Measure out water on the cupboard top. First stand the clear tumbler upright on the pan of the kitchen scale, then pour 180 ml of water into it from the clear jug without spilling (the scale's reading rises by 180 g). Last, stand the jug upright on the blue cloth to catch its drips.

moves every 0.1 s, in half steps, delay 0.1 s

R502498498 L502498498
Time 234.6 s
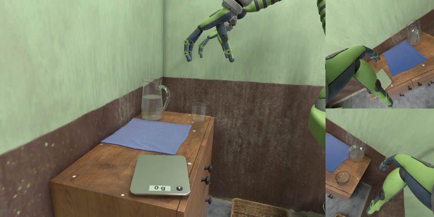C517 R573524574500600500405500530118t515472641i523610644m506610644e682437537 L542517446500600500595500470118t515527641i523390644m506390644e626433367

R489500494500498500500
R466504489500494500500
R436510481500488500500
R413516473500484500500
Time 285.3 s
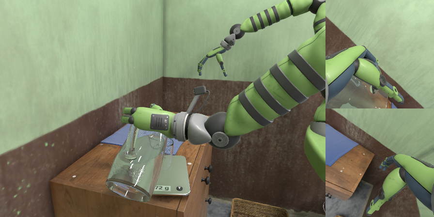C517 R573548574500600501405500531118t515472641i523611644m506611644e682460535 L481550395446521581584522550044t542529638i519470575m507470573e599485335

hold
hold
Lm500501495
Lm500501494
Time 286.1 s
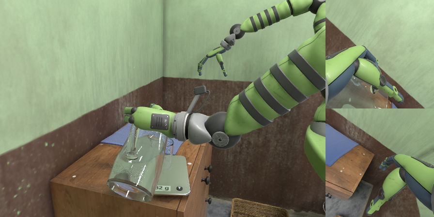C517 R573548574500600501405500531118t515472641i523611644m506611644e682460535 L481550395446522581584522550043t543528639i519470575m505470564e599485335

hold
hold
hold
hold
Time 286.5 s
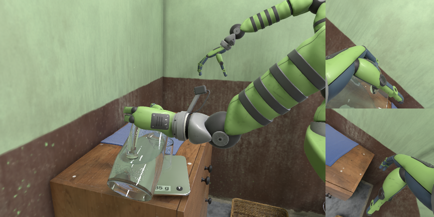C517 R573548574500600501405500531118t515472641i523611644m506611644e682460535 L481550396446522581584523550042t543528639i519470575m505471566e599485336

hold
hold
hold
hold
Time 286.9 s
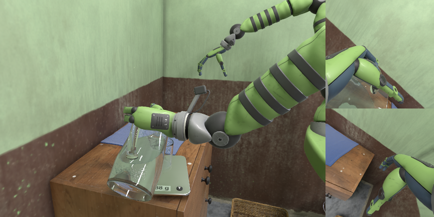C517 R573548574500600501405500531118t515472641i523611644m506611644e682460535 L481550396446522581584523550042t543528639i519470575m505471566e599485335

hold
hold
hold
hold
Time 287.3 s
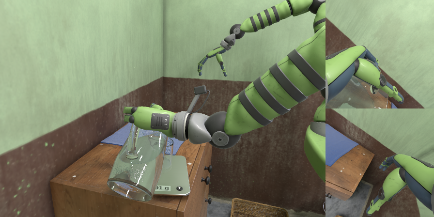C517 R573548574500600501405500531118t515472641i523611644m506611644e682460535 L481550396446522581584523550042t543528639i519470575m505471566e599485335

hold
L509488503488500498500
L513486506484500498500
L517486505482500499500
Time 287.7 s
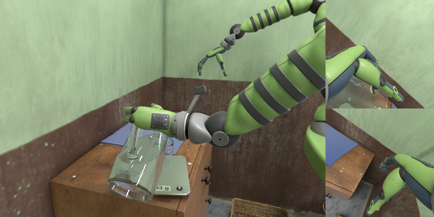C517 R573548574500600501405500531118t515472641i523611644m506611644e682460535 L481550396446522581584523550042t543528639i519470575m505471566e599485336

L515486504
L512490502488500498500
hold
hold
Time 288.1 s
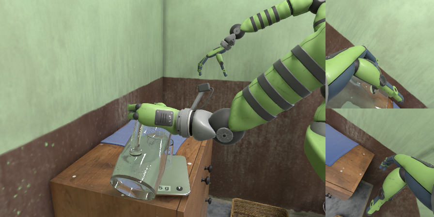C517 R573548574500600501405500531118t515472641i523611644m506611644e682460535 L483549396445525580583526549042t543528639i519470575m505471566e601483337

L502490500
hold
hold
hold
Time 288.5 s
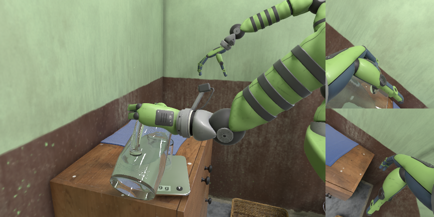C517 R573548574500600501405500531118t515472641i523611644m506611644e682460535 L483549396445525580583526549042t543528639i519470575m505471566e601483337

hold
hold
L504490501490500498500
L505490503488500498500
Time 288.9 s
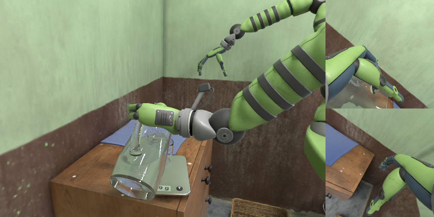C517 R573548574500600501405500531118t515472641i523611644m506611644e682460535 L483549396445525580583526549042t543528639i519470575m505471566e601483337

L505488503
L505488503488500498500
hold
hold
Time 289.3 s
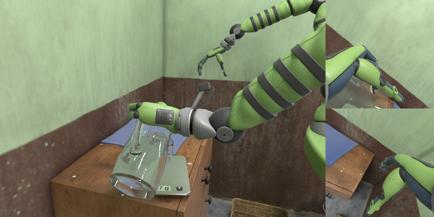C517 R573548574500600501405500531118t515472641i523611644m506611644e682460535 L483549397445526580583527548042t543528639i519470575m505471566e601482337

hold
hold
hold
hold
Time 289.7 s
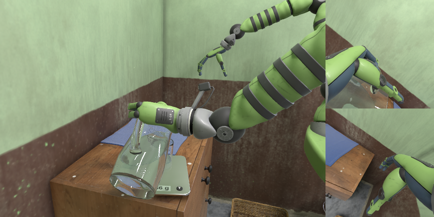C517 R573548574500600501405500531118t515472641i523611644m506611644e682460535 L483549397445526579583528548042t543528639i519470575m505471566e601482337

hold
L504490499490500498500
L504490501488500498500
hold
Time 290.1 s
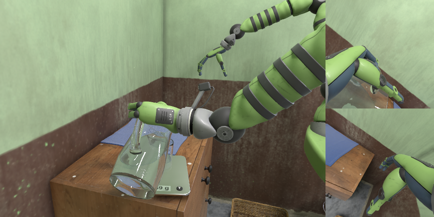C517 R573548574500600501405500531118t515472641i523611644m506611644e682460535 L483549397445526579583528548042t543528639i519470575m505471566e601482337

hold
L504490501490500498500
hold
hold
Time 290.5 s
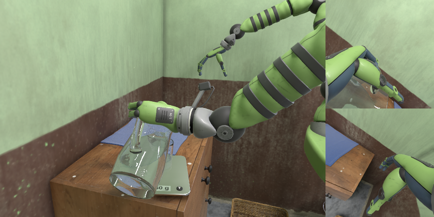C517 R573548574500600501405500531118t515472641i523611644m506611644e682460535 L483549397445527579583529548042t543528639i519470575m505471566e601482337

hold
hold
hold
hold
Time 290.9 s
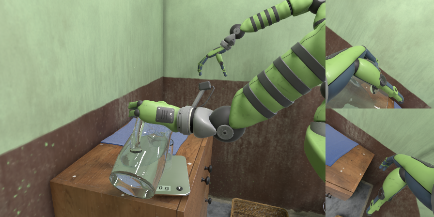C517 R573548574500600501405500531118t515472641i523611644m506611644e682460535 L483549398445527579583529548042t543528639i519470575m505471566e601482338

hold
hold
hold
hold
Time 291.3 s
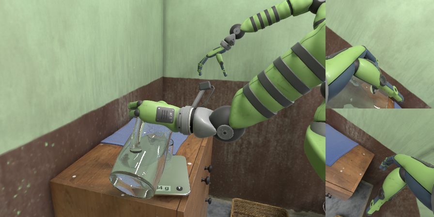C517 R573548574500600501405500531118t515472641i523611644m506611644e682460535 L483549398445527579583529548042t543528639i519470575m505471566e601482338

hold
hold
hold
hold
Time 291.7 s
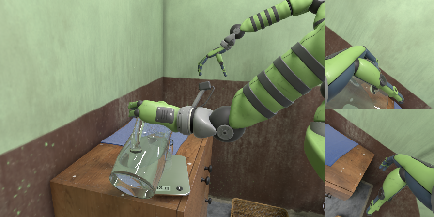C517 R573548574500600501405500531118t515472641i523611644m506611644e682460535 L483549397445527579583529548042t543528639i519470575m505471566e601482338

hold
hold
hold
hold
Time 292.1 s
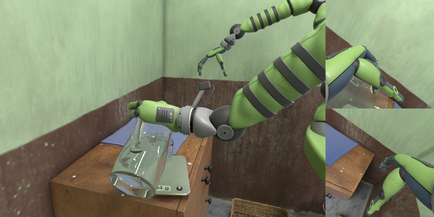C517 R573548574500600501405500531118t515472641i523611644m506611644e682460535 L483549398445527579583529548042t543528639i519470575m505471566e601482338

hold
hold
hold
hold
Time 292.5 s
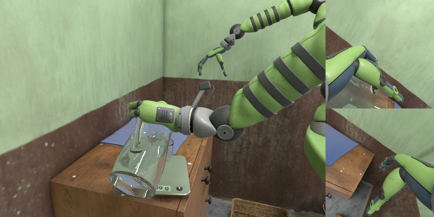C517 R573548574500600501405500531118t515472641i523611644m506611644e682460535 L483549398445527579583529548042t543528639i519470575m505471566e601482338

hold
hold
hold
hold
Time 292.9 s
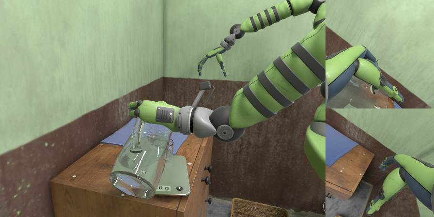C517 R573548574500600501405500531118t515472641i523611644m506611644e682460535 L483549398445527579583529548042t543528639i519470575m505471566e601482338

hold
hold
hold
hold
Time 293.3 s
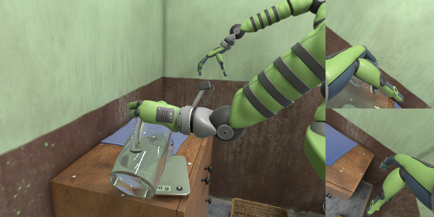C517 R573548574500600501405500531118t515472641i523611644m506611644e682460535 L483549398445527579583529548042t543528639i519470575m505471566e601482338

hold
hold
hold
hold
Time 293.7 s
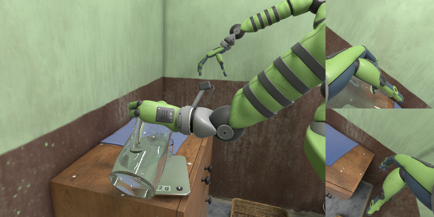C517 R573548574500600501405500531118t515472641i523611644m506611644e682460535 L483549398445527579583529548042t543528639i519470575m505471566e601482338

hold
hold
hold
hold
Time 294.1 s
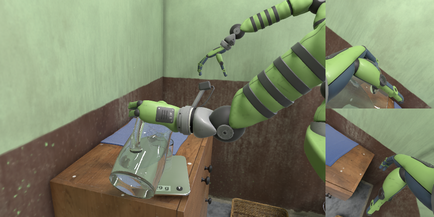C517 R573548574500600501405500531118t515472641i523611644m506611644e682460535 L483549397445527579583529548042t543528639i519470575m505471566e601482338

hold
hold
hold
hold
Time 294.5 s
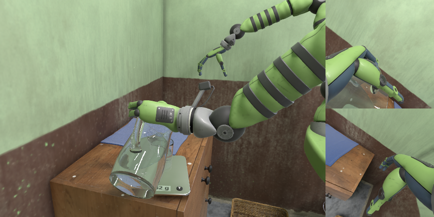C517 R573548574500600501405500531118t515472641i523611644m506611644e682460535 L483549398445527579583529548042t543528639i519470575m505471566e601482338

hold
hold
hold
hold
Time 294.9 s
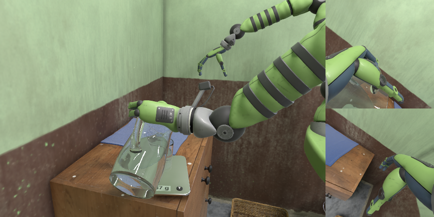C517 R573548574500600501405500531118t515472641i523611644m506611644e682460535 L483549398445527579583529548042t543528639i519470575m505471566e601482338

hold
hold
hold
hold
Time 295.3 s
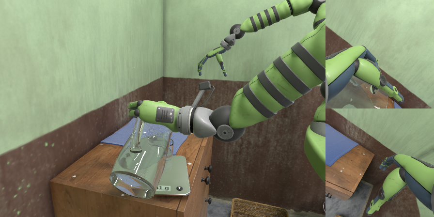C517 R573548574500600501405500531118t515472641i523611644m506611644e682460535 L483549397445527579583529548042t543528639i519470575m505471566e601482338

hold
hold
hold
hold
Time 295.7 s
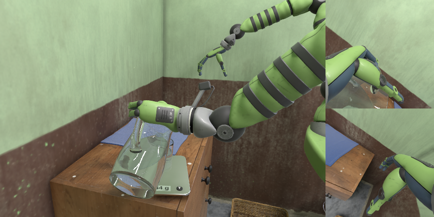C517 R573548574500600501405500531118t515472641i523611644m506611644e682460535 L483549398445527579583529548042t543528639i519470575m505471566e601482338

hold
hold
L504492497
L503494493495500495500
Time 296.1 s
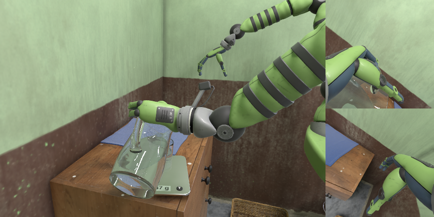C517 R573548574500600501405500531118t515472641i523611644m506611644e682460535 L483549398445527579583529548042t543528639i519470575m505471566e601482338

L500498488501500494500
L498498484509500493500
L498494484511500490500
L498486484513500490500
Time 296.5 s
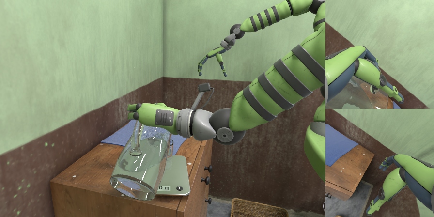C517 R573548574500600501405500531118t515472641i523611644m506611644e682460535 L483549396446524580583525549042t543528639i519470575m505471566e600483336

L498480484513500490500
L498476484511500490500
L498476486509500491500
L501480494
